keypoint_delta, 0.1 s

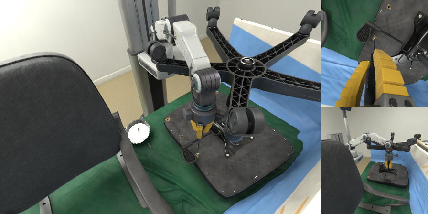R 111 542 348, 2 100 -7, 32 6 95, 16. Camera 1549, -6 74 67, 100 9 0

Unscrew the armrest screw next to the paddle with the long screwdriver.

R501506500507500511490499491
